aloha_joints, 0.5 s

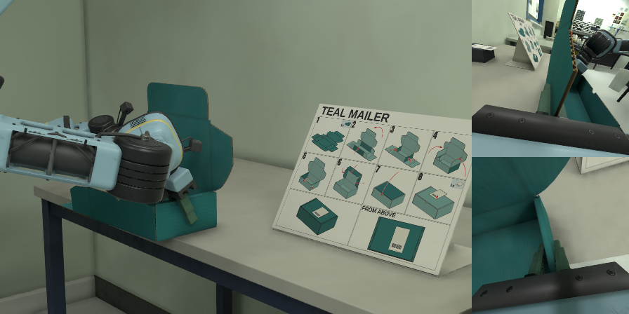R joints 106 25 -83 97 53 -78 61, 600 -67 818, 46 10 -88, 21 -98 0, 16. L joints 75 40 -34 80 126 -61 -73, 616 179 914, 22 -96 -15, -97 -22 -3, 3. Torso joints 343. Base. Camera -49 -1476 1235, 47 86 -18, 88 -48 -1
[1.308, 0.702, -0.600, 1.394, 2.195, -1.073, -1.279, 0.02, 1.858, 0.444, -1.450, 1.697, 0.921, -1.356, 1.064, 0.15, 0.343, 0.000, 0.000, 0.000]

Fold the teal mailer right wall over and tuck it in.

[1.311, 0.687, -0.619, 1.368, 2.187, -1.088, -1.277, 0.00, 1.855, 0.427, -1.461, 1.677, 0.903, -1.365, 1.077, 0.06, 0.342, 0.000, 0.000, 0.000]
